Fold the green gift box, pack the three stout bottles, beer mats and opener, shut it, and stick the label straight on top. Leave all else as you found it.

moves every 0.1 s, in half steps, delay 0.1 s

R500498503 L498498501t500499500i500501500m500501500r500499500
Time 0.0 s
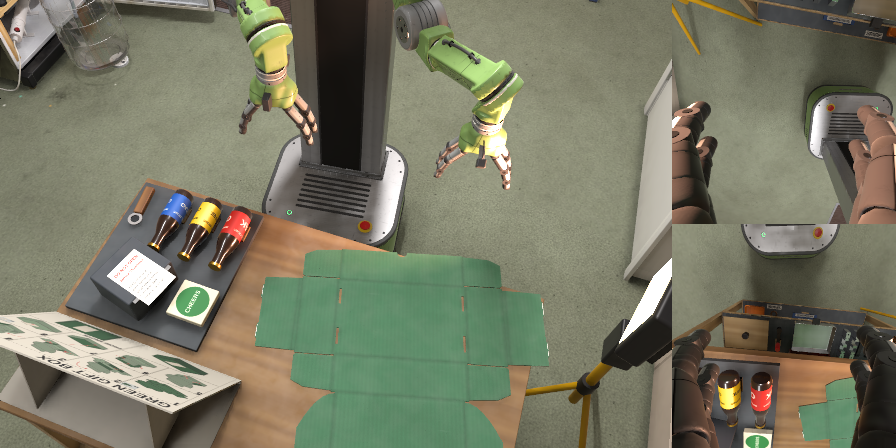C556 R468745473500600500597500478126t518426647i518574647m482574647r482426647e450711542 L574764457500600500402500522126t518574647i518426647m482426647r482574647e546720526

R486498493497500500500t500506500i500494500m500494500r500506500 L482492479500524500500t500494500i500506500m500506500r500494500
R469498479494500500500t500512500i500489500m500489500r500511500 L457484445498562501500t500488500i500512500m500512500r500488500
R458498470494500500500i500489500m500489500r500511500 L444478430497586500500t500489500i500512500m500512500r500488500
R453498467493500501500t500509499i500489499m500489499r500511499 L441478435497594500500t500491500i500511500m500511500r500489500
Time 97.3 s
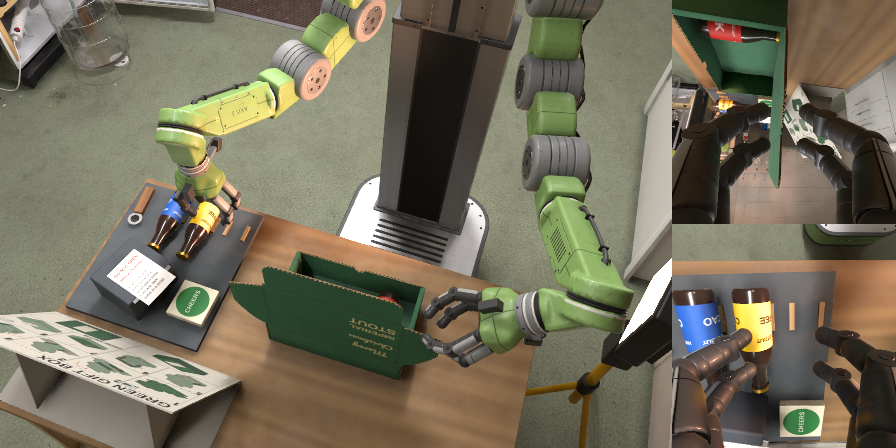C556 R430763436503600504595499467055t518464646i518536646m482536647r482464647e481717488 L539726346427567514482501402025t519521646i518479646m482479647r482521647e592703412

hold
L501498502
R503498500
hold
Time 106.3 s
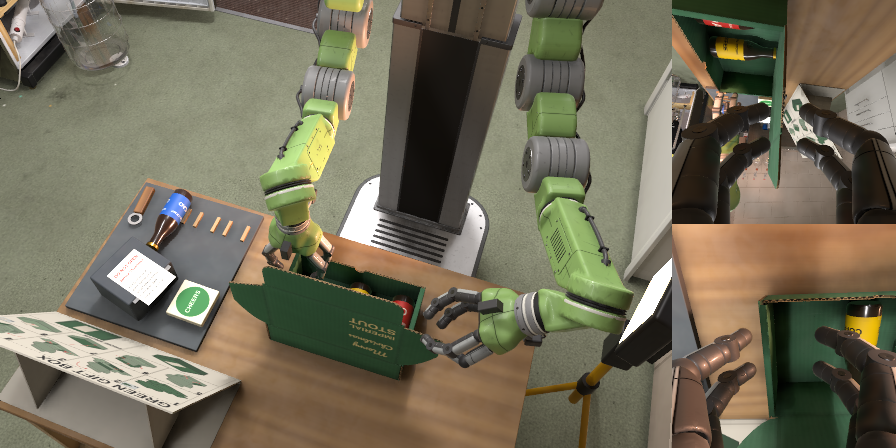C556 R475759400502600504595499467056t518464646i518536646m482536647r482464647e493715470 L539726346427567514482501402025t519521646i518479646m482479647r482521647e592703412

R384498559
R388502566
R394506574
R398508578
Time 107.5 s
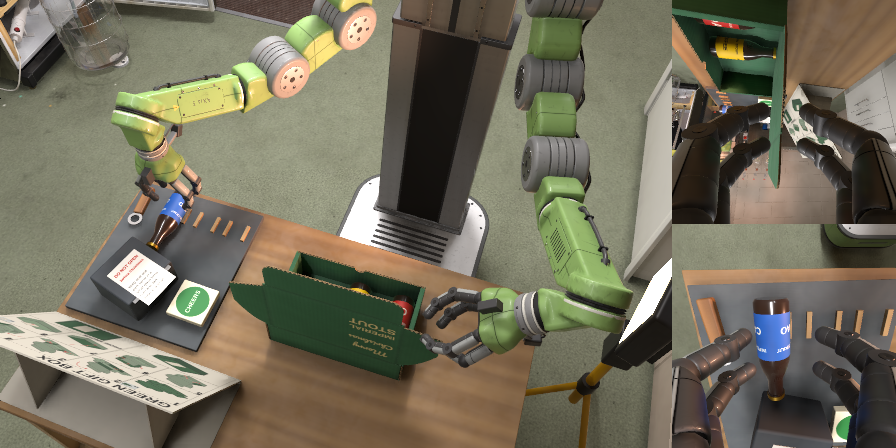C556 R410763444503600504594499467056t518464646i518536646m482536647r482464647e470714487 L539726346427567514482501402025t519521646i518479646m482479647r482521647e592703412

hold
hold
hold
hold
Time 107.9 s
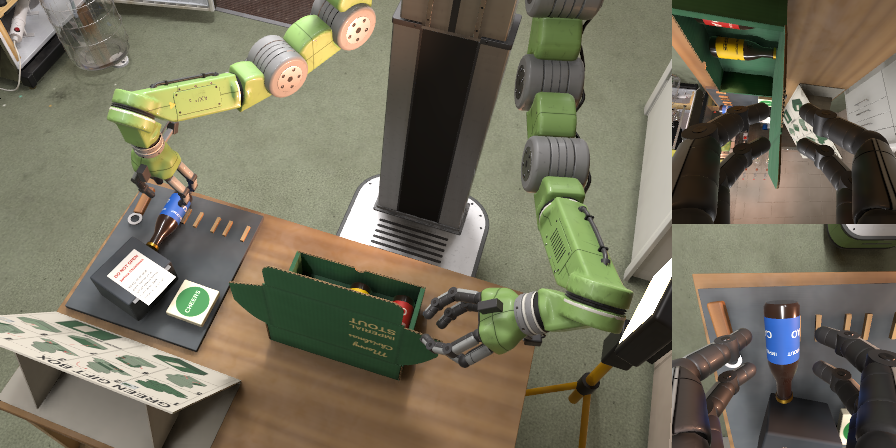C556 R410763445502600505594500467056t518464646i518536646m482536647r482464647e470714487 L539726346427567514482501402025t519521646i518479646m482479647r482521647e592703412

R503500500
R504500499
hold
hold
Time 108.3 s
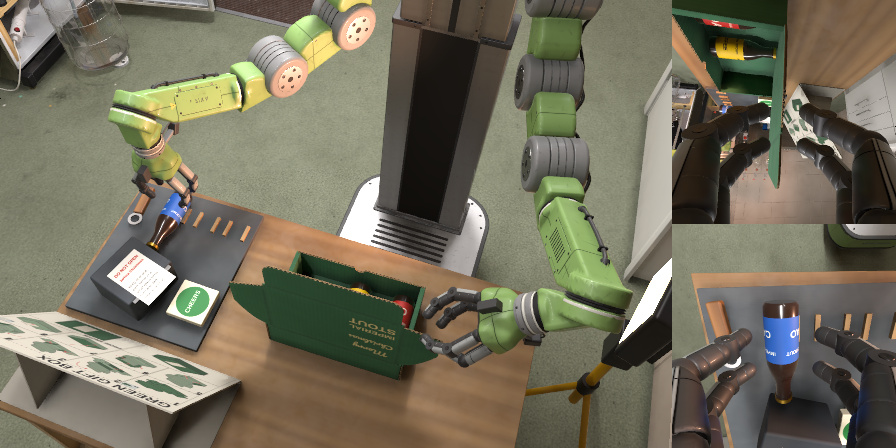C556 R410763444502600505594500467056t518464646i518536646m482536647r482464647e470715487 L539726346427567514482501402025t519521646i518479646m482479647r482521647e592703412

hold
R496524495e497492497 Le500500497
R492550491
R495558491
R496554493
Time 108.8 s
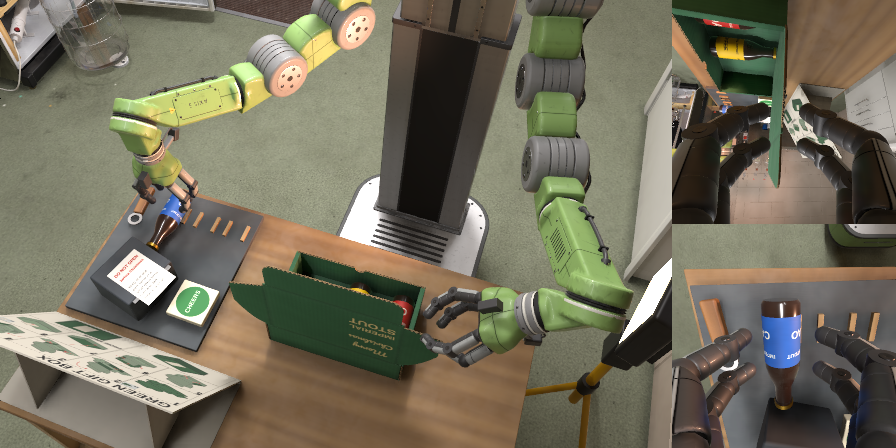C556 R409770443502600505594499467056t518464646i518536646m482536647r482464647e469716486 L539726346427567514482501402025t519521646i518479646m482479647r482521647e592703412

R499540496
R500526500
R503512503
hold
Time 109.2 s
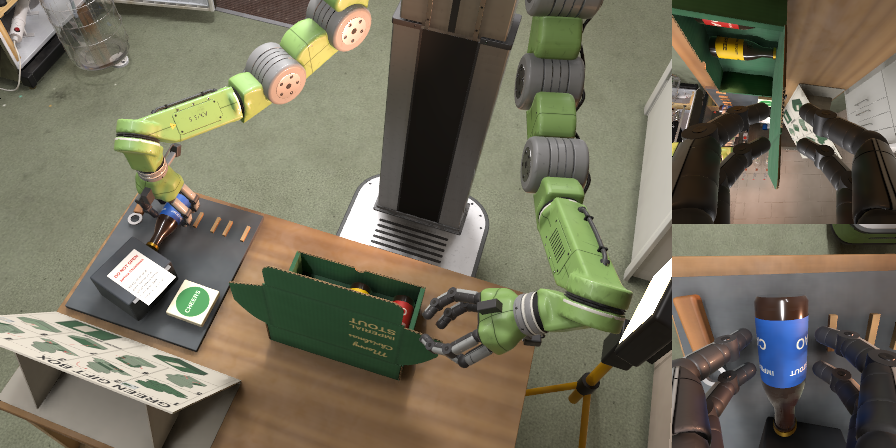C556 R409778442502600505594500467056t518464646i518536646m482536647r482464647e469718486 L539726346427567514482501402025t519521646i518479646m482479647r482521647e592703412

hold
Rt500503500i500497500m500497500r500503500
Rt500505500i500495500m500495500r500505500
hold
Rt500505500i500495500m500495500r500505500
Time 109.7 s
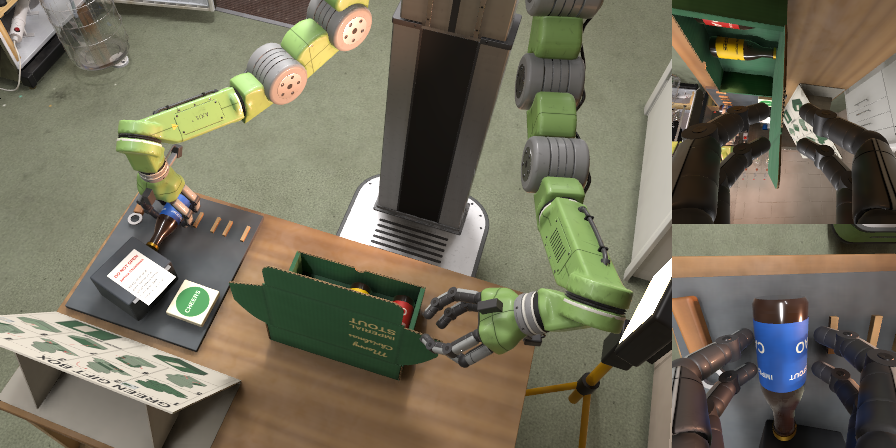C556 R409779442502600505594500467052t518466647i518534646m482534647r482466647e469718486 L539726346427567514482501402025t519521646i518479646m482479647r482521647e592703412

Rt500505500i500495500m500495500r500505500
Rt500505500i500495500m500495500r500505500
Rt501500500i500500501m500499500r500505500
Rt500504499i500494499m500494499r500506499
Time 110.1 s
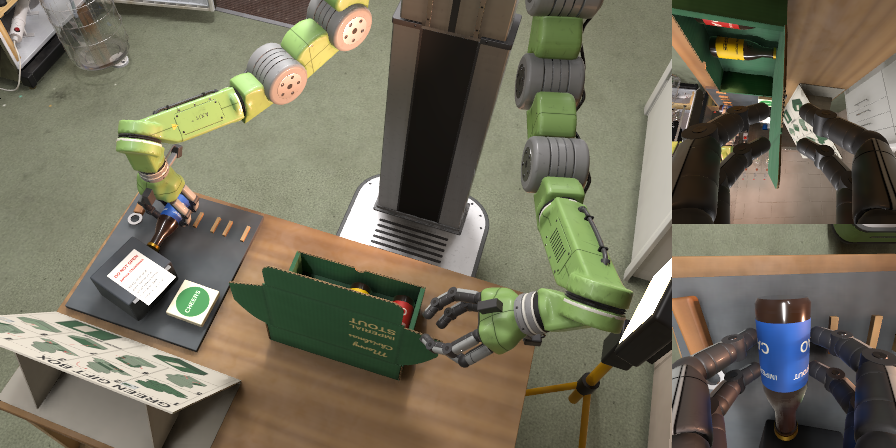C556 R409778442502600505594500467043t518471647i518530647m482530647r482471647e469718486 L539726346427567514482501402025t519521646i518479646m482479647r482521647e592703412

Rt500511497i500484496m500484496r500515496
R501500502t500518494i500474491m500474491r500524492
Rt500518494i500474491m500474491r500525491
hold
hold
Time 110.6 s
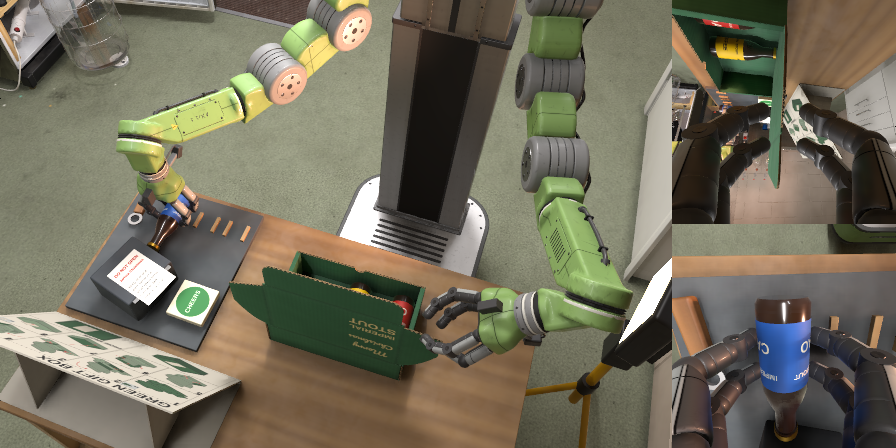C556 R409779442502600505594500467040t519472646i518528646m482528646r482472646e469718486 L539726346427567514482501402025t519521646i518479646m482479647r482521647e592703412

R503470503
R508438503
R527410498
R552402487
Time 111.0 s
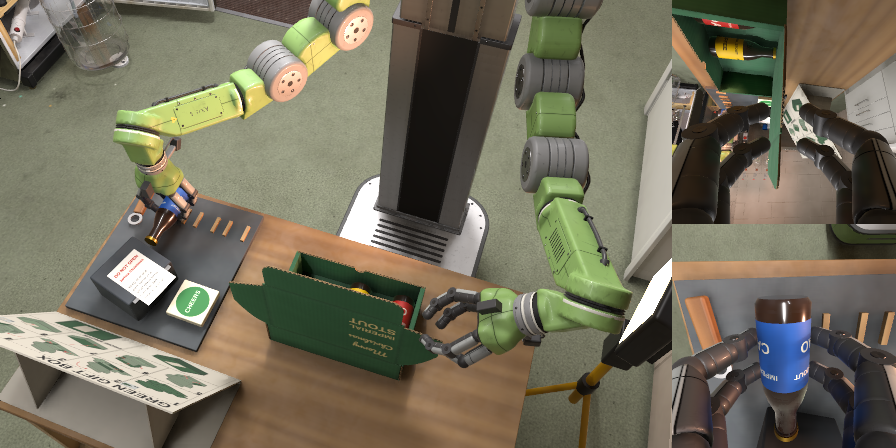C556 R411768442502600505594500467040t519472646i518528646m482528646r482473646e471715487 L539726346427567514482501402025t519521646i518479646m482479647r482521647e592703412

R575430461
R592468435
R600488423
R599490422
